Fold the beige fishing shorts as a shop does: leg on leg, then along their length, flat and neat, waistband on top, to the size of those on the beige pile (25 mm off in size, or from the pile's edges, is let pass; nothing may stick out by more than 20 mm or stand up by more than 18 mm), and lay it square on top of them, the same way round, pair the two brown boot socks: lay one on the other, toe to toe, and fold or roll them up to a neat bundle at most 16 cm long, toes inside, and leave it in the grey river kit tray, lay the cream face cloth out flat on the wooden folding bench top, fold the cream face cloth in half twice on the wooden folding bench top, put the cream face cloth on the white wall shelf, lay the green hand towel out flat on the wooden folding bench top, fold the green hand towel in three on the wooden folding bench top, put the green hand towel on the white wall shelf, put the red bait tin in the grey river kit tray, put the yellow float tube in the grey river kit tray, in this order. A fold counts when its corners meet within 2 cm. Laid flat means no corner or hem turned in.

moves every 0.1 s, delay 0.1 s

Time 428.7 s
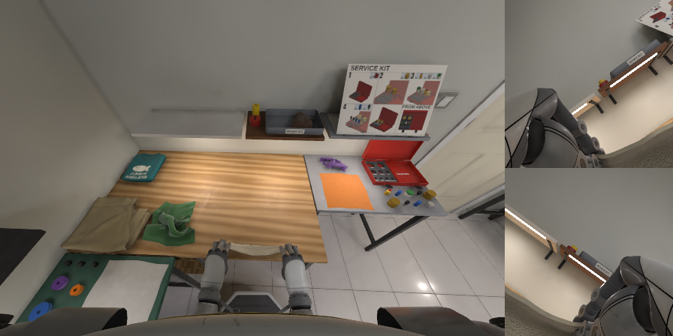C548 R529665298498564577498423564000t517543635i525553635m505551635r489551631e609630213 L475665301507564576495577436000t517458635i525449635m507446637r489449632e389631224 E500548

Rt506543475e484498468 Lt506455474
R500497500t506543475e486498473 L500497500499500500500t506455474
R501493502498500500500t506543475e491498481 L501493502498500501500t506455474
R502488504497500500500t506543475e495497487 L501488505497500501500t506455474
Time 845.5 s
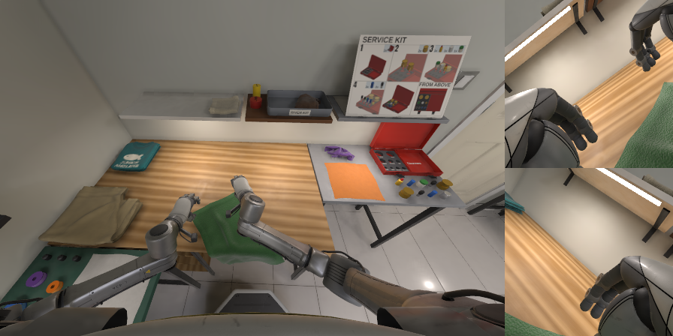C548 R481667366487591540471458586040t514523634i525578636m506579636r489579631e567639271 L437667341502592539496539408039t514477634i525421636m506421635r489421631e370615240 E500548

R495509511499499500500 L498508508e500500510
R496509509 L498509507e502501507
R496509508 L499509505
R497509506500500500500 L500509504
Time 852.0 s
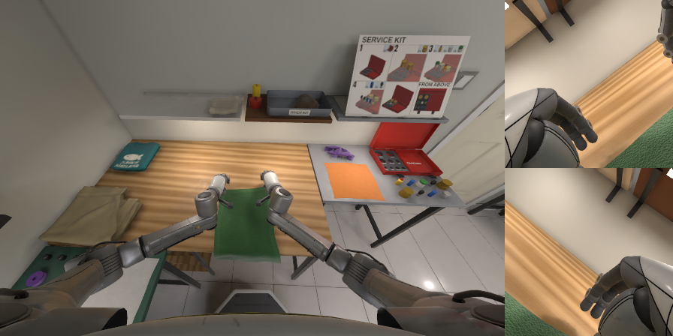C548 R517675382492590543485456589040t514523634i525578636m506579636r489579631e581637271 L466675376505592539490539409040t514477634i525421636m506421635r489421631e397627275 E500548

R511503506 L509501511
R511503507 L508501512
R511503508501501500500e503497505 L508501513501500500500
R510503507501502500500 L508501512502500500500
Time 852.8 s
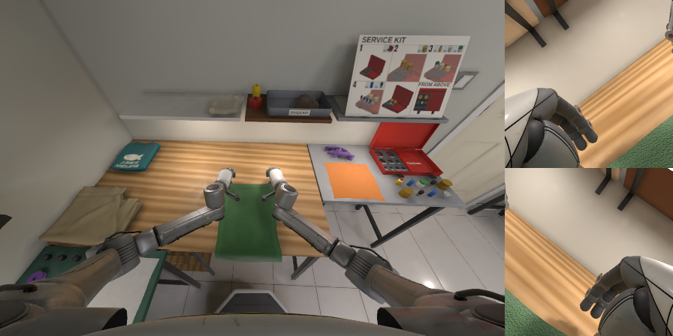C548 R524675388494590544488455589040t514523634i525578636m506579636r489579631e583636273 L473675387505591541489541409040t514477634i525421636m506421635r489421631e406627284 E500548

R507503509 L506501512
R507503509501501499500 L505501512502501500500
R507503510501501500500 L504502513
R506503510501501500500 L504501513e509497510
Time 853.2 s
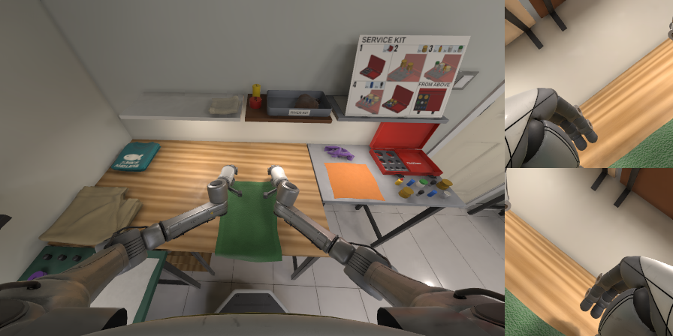C548 R526675391495589545490455589041t514522634i525578636m506579636r489579631e583635275 L475675392506591541488542410040t514478634i525421636m506421635r489421631e409627286 E500548

R505503510501501500500 L504501513502500500500e510497510
R505503511501501500500t499496501 L504502513
R505503511501501500500 L503502513t500501500
R505503512501501500500t499497501 L503501514502500500500
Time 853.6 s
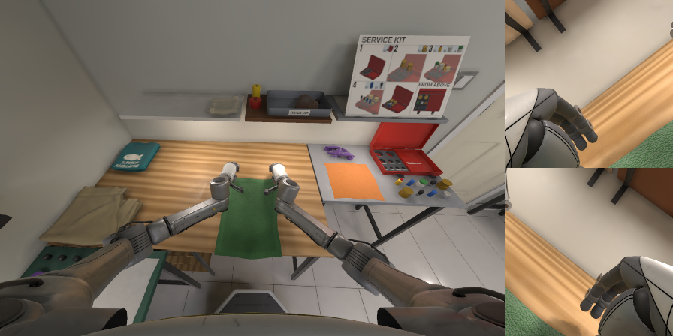C548 R528675395495589545491455589041t514521634i525578636m506579636r489579631e581634278 L477675397506590543488543411040t514477634i525421636m506421635r489421631e412625290 E500548

R505503512 L503501514
R505503513501501500500 L503501513
R505503513 L503501513501500499500
R504503513501501500500t499496500e494496511 L503501514502500499500
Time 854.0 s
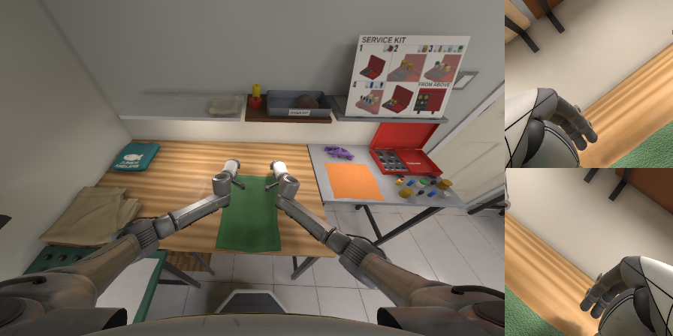C548 R530675400496589545492454589040t514523634i525578636m506579636r489579631e580633281 L478675403506590544488544411039t514477634i525421636m506421635r489421631e416625293 E500548

R504503514 L502501514
R504503515 L501501514502499500500
R503502513501501500500 L502501513
R502502510 L501501510
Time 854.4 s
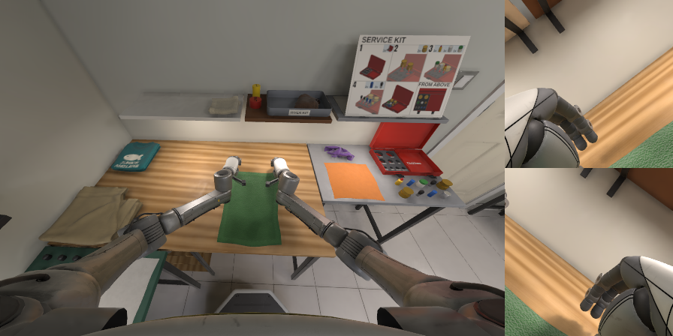C548 R531675406496589546493454589040t514523634i525578636m506579636r489579631e578631285 L479675409506589545488546412039t514477634i525421636m506421635r489421631e421624296 E500548

R501502506 L500501506t499503501
L500501502501500500500
hold
hold
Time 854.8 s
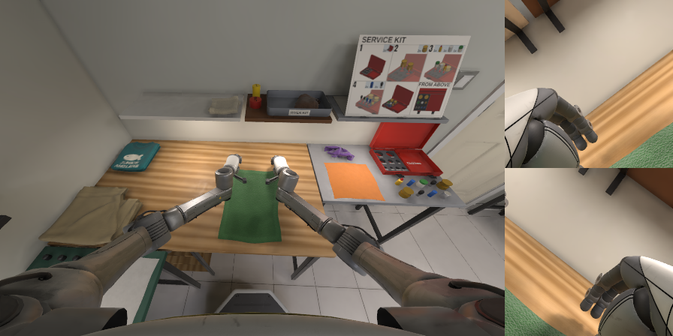C548 R531675409496589546493454589040t514522634i525578636m506579636r489579631e576630287 L480675411506589546489546412039t514477634i525421636m506421635r489421631e423623297 E500548

R501500501501500500500t499497501 L499499500
R501496501 L499495500
R501492500 L500491500e495496504
R500487499 L500486499
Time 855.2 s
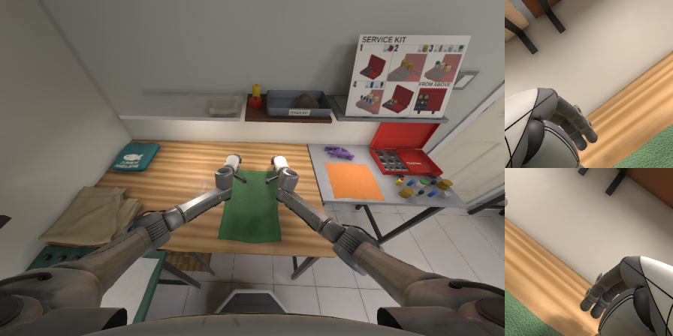C548 R531674409496589546493454588041t514521634i525578636m506579636r489579631e577630287 L479674411506589546489546412040t514478635i525421636m506421635r489421631e422623297 E500548

R500484496t500501500 L499484496t500500499
R499483492500500500500t500503500 L499483492499500500500t500498499
R500483485499500500500 L498483485
R499483478498501500500 L496483479498500501500
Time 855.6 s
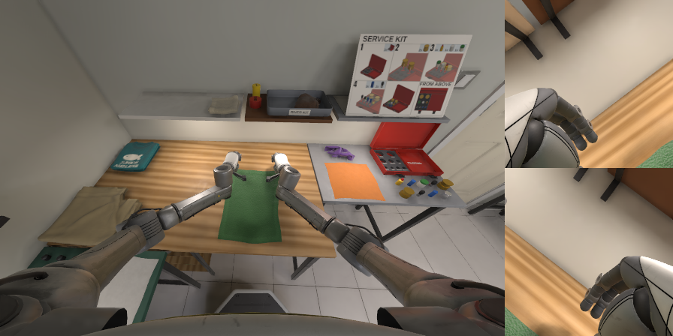C548 R531669407496589546494454588042t514521635i525578636m506579636r489579631e580630286 L479669409506589546489546412041t514478634i525421636m506421635r489421631e418621297 E500548

R499483471498501499500t500501499e516501489 L495483471
R498482466498500499500e517502486 L495483466498500500500e475498488
R498484461498500500500e516504482 L494484462498500500500e474499486
R497485459498500500500e513506480 L494486460e476500484
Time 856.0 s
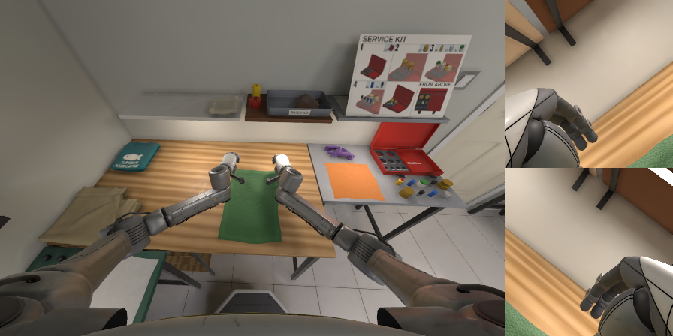C548 R531662396497590544494456590040t514523634i525578636m506579636r489579631e587631280 L477661398506590544489544411040t514478634i525421636m506421635r489421631e408621292 E500548

R497488459498501500500e510506480 L494488459498500501500e479502482
R497490460498501500500 L495491459497500501500e482502482
R497494462498500499500 L496494462
R498497464498500499500 L497497465
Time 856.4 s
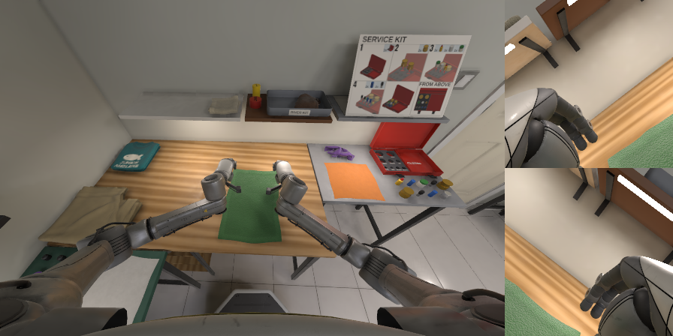C548 R530656379497591542495458591040t514523634i525578636m506579636r489579631e592634271 L475656382505591542488542410040t514478634i525421636m506421635r489421631e398622285 E500548

R497499466 L497500466498500500500
R497500467499500500500 L497500466e489503483
R497500467 L497500466
R497500466499500500500e504504479 L498500467
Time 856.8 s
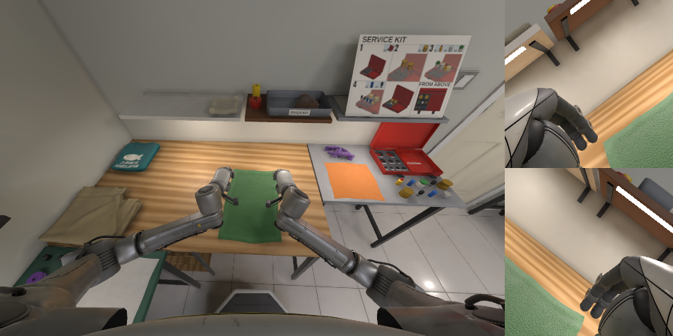C548 R529656363498592540495460591040t514523634i525578636m506579636r489579631e594637258 L473655365506592540488540409040t514478634i525421636m506421635r489421631e392624274 E500548

R497500466e504503479 L498501466
R497501466499500500500 L498501466499500501500
R498501467 L497501466
R497501466499500500500 L497500466499500500500e492502480
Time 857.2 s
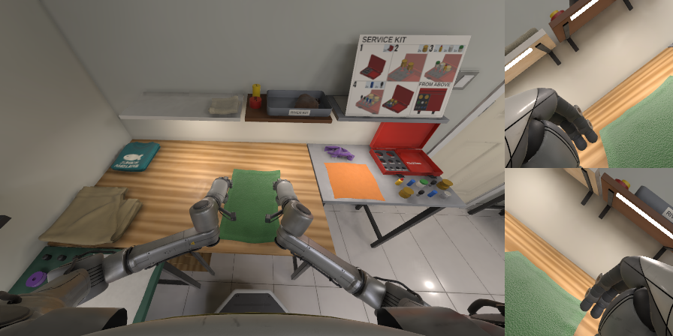C548 R528656350498592540495460592040t514523634i525578636m506579636r489579631e595638251 L472656353505592539488540409040t514478634i525421636m506421635r489421631e390626267 E500548

R497501466 L497501466e491501480
R497501466 L498502466e493502478
R497502465499500500500 L498502466499500500500e494502476
R498503465 L498502465e494501476
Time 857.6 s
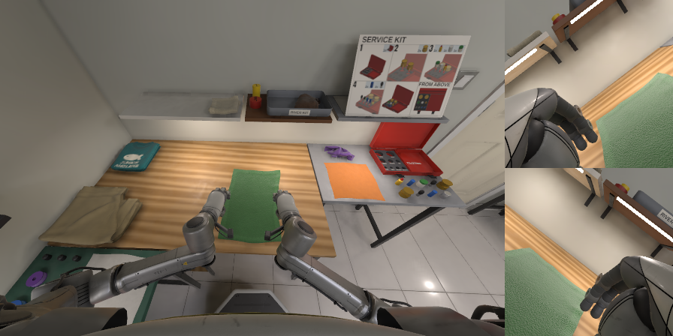C548 R526656336498592539495461592040t514523634i525578636m506579636r489579631e596639239 L471656339505592539488539409040t514478634i525421636m506421635r489421631e387627257 E500548

R497503465499500500500 L497503465
R497504466e502499475 L497503466499500501500
R497503471 L498503472
R499503480 L499503480
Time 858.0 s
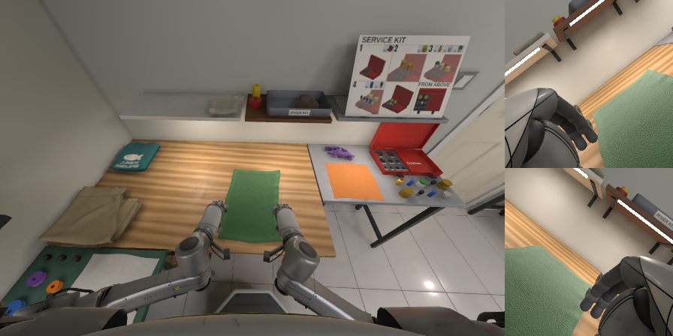C548 R525658322498592538495462592040t514523634i525578636m506579636r489579631e596639227 L470658325505592538488538408040t514478634i525421636m506421635r489421631e384628247 E500548

R499501490499500500500 L500502489
R500500496
hold
hold
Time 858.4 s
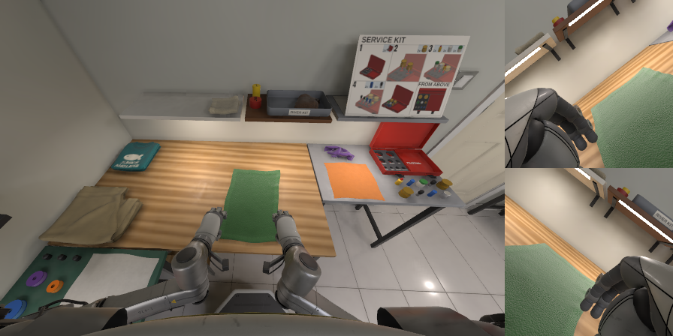C548 R524658317498593537495463593040t514523634i525578636m506579636r489579631e596638223 L469658319505593537488538408040t514478634i525421636m506421635r489421631e384628242 E500548

hold
hold
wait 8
R500502503 L501502502
R499506507501500500500 L503505506
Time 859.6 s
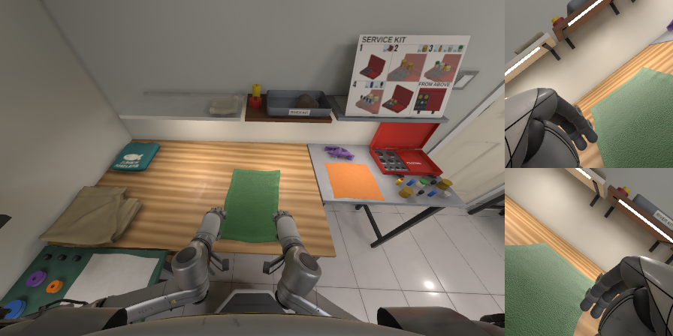C548 R525658316498593537495463593040t514523634i525578636m506579636r489579631e596638223 L469658319505593537488538408040t514478634i525421636m506421635r489421631e384628242 E500548

R498509510502500500500 L504509510501500499500
R498511512 L504511513502500499500e504501508
R498512512502500500500 L504511512503500500500e504501508
R498512510 L504512510
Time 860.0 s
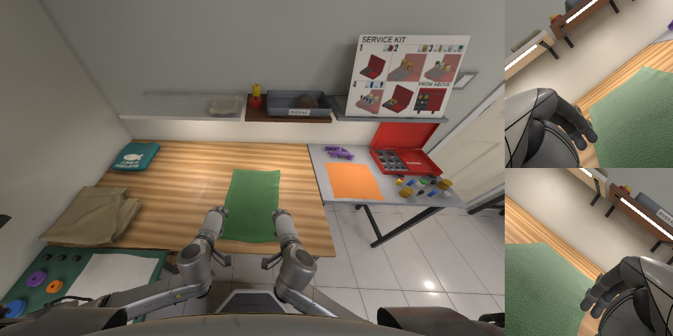C548 R524662321498592539495461592040t514523634i525578636m506579636r489579631e595639225 L471662324505592538488539409040t514478634i525421636m506421635r489421631e385629245 E500548

R499512507502500500500 L503513507502500500500
R499512505 L502512505
R499513502502500500500 L502512502
R500513501e502500501 L501512501501500499500
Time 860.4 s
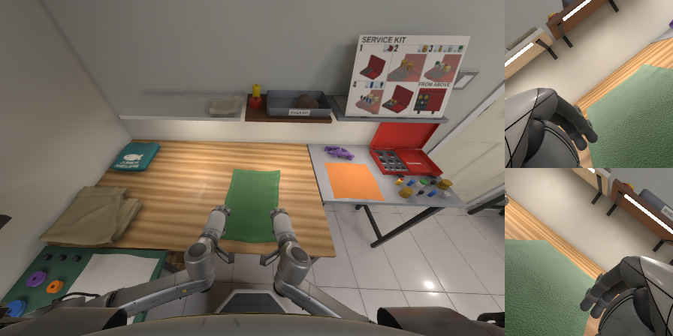C548 R523668325498591541495459591040t514523634i525578636m506579636r489579631e594640227 L472668327505591541488541410040t514478634i525421636m506421635r489421631e387630246 E500548

R500512500 L500512500
R500511499 L500512499
R500510499 L500510499
R500508499 L500507499
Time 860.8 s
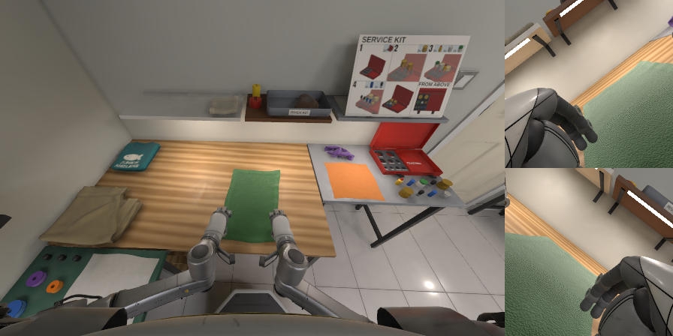C548 R523673325498591542495458591040t514523634i525578636m506579636r489579631e594640227 L472673328506591542488542410040t514478634i525421636m506421635r489421631e388631244 E500548

R501505499 L500505499
R501503499
L500501500
Lt500501501
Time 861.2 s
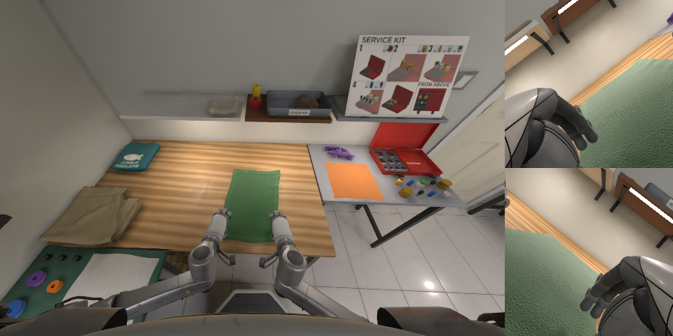C548 R523675325498591542495458591038t514525634i525578636m506579636r489579631e594640227 L472676328506591542489542410039t514476634i525421636m506421635r489421631e389631244 E500548

Rt499497501
Lt500502501
Rt499496501 L500501499
R500501498501500500500 L500501497501500500500
R500501495 L500501495t499503500e498499499
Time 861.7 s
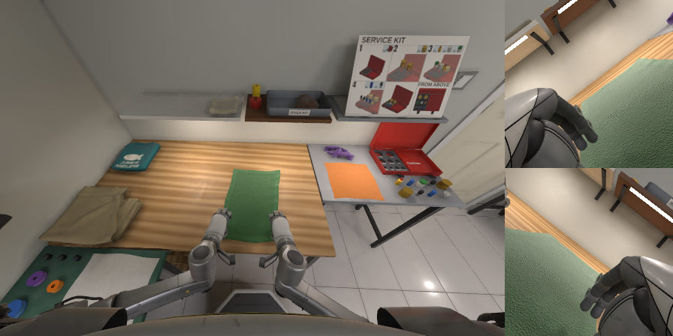C548 R523675325498591542495458591038t514525634i525578636m506579636r489579631e594640227 L472676328506591541489542410038t514475634i525421636m506421635r489421631e389631244 E500548

R500502491502499501500t499495501 L500500492502500500500t499505500
R500501488t499493501 L500500489
R500501487502500500500 L500500486502500500500t499506501
R500501487t498491501 L500500486t499506501
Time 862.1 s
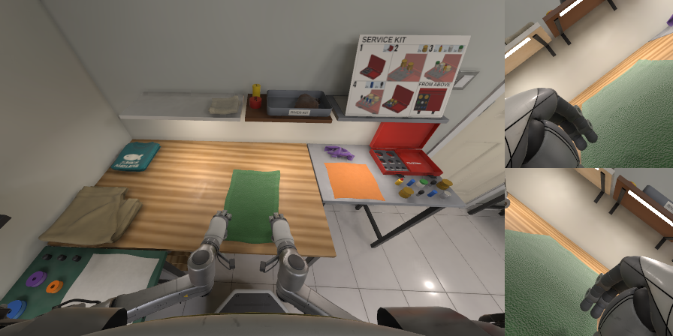C548 R523675322497590543495457590036t515527634i525578636m506579636r489579631e595639223 L472675325506590543489544411037t514475634i525421636m506421635r489421631e388631242 E500548

R500501487502500500500t498491501 L499500487502501500500t499506501
R500501487t498490501 L499501488
R500501487502500500500t498490501e503497492 L500501487502500500500t499506500
R499502487 L500501487
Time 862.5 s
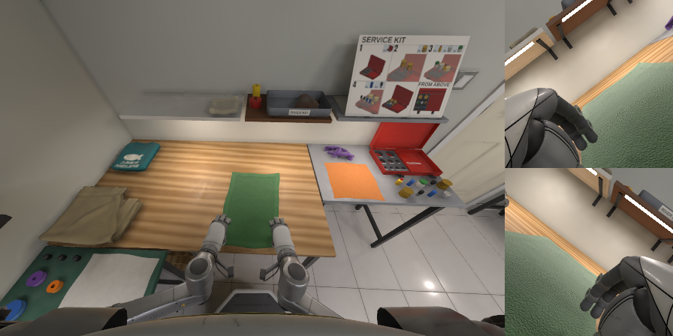C548 R523675318497589546495454589037t514526634i525578636m506579636r489579631e595638219 L472675320506589545488546412038t514476634i525421636m506421635r489421631e387630238 E500548

R500502487502500500500t498490501 L500501487501500500500t499507500
R500502486 L500501487502500500500
R500502486501500500500t498489501 L500501487t499507501e497498493
R500502487502500500500 L499501487501500499500
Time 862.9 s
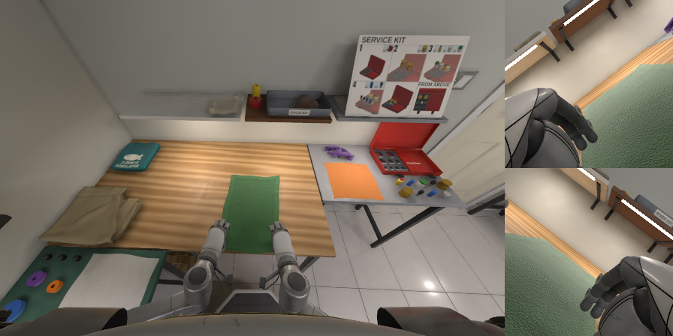C548 R522675313497588548495452588038t514525634i525578636m506579636r489579631e596637215 L471675316506588547488548413039t514477634i525421636m506421635r489421631e387630234 E500548

R500502487t498488500 L499501487502500499500
R500502487501500500500 L499501487
R500502487502500500500 L500501487501500500500
R500502488 L500501488501500500500t499507501
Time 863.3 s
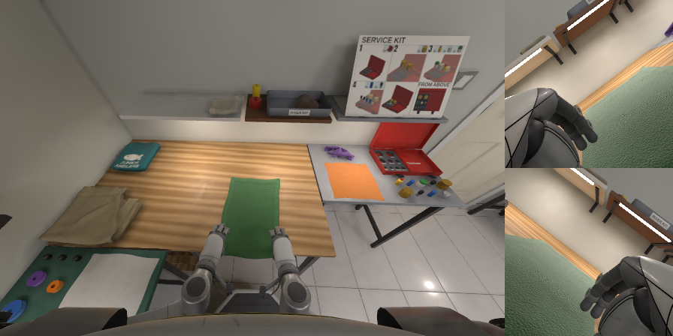C548 R522675308497587550495450587039t514523634i525578636m506579636r489579631e596636211 L471675311507587549489550414039t514477634i525421636m506421635r489421631e386629230 E500548

R500502489 L500501490502500500500
R500502492501500500500t498489501 L499501492
R500503495
L500502498
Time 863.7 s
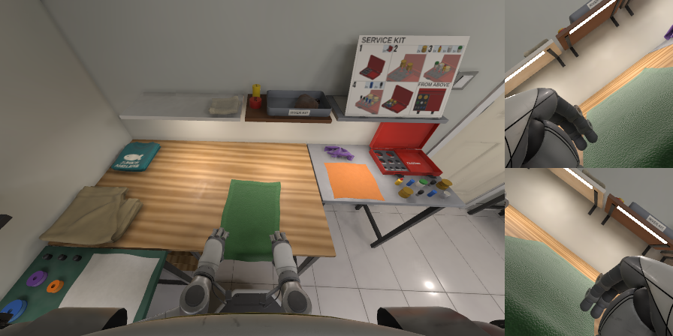C548 R522675304497586551495449586045t513517634i525578636m506579636r489579631e597635208 L471675307507586551489552415039t514477634i525421636m506421635r489421631e385629227 E500548

Rt500501500
Rt501508500
Rt502509500
Rt501508500
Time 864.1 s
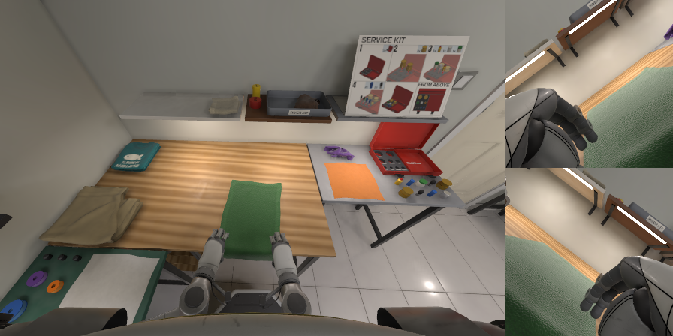C548 R522676304497586552495448586048t513515635i525578636m506579636r489579631e597635208 L471675307507586551489552415040t514477634i525421636m506421635r489421631e385629227 E500548

Rt501507499
R500500501t501507499
Rt501507499 Lt499506500
Rt501506499
